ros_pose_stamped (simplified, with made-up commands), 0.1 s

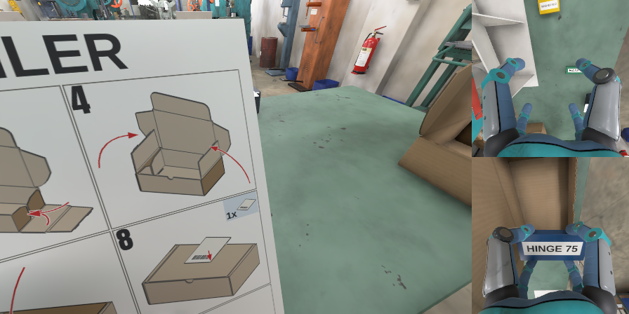R 404 -488 179, -1 0 -100, -90 44 0, 69, tips 0 -40 123, 40 0 123, 0 42 123, -42 0 123. L 365 237 324, 0 0 -100, 50 87 0, 100, tips 0 57 123, 57 0 123, 0 -57 123, -57 0 123. Base. Head 0 40. Camera 161 0 269, 77 0 -64, 0 -100 0
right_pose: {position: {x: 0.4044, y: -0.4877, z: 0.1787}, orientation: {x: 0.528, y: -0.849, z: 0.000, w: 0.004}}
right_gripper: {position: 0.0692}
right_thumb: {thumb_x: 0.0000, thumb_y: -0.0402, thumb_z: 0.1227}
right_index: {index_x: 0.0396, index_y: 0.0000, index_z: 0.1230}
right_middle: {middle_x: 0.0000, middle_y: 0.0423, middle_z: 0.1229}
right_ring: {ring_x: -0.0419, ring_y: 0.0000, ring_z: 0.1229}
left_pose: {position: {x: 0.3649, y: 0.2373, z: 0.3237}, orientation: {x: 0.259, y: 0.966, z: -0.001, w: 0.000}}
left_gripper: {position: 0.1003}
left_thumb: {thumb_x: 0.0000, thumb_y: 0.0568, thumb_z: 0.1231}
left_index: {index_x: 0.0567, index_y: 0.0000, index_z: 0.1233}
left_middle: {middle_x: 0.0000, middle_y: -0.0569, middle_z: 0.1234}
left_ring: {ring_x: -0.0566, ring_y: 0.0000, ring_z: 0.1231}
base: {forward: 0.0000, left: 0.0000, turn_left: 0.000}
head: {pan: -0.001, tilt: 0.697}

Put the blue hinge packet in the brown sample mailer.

right_pose: {position: {x: 0.4282, y: -0.5078, z: 0.1393}, orientation: {x: 0.561, y: -0.828, z: 0.000, w: 0.004}}
right_gripper: {position: 0.0542}
right_thumb: {thumb_x: 0.0000, thumb_y: -0.0280, thumb_z: 0.1202}
right_index: {index_x: 0.0196, index_y: 0.0030, index_z: 0.1180}
right_middle: {middle_x: 0.0000, middle_y: 0.0211, middle_z: 0.1183}
right_ring: {ring_x: -0.0229, ring_y: 0.0030, ring_z: 0.1189}
left_pose: {position: {x: 0.3655, y: 0.2369, z: 0.3238}, orientation: {x: 0.259, y: 0.966, z: -0.001, w: 0.000}}
left_gripper: {position: 0.1006}
left_thumb: {thumb_x: 0.0000, thumb_y: 0.0570, thumb_z: 0.1231}
left_index: {index_x: 0.0569, index_y: 0.0000, index_z: 0.1228}
left_middle: {middle_x: 0.0000, middle_y: -0.0567, middle_z: 0.1233}
left_ring: {ring_x: -0.0576, ring_y: 0.0000, ring_z: 0.1229}
base: {forward: -0.0002, left: 0.0000, turn_left: 0.000}
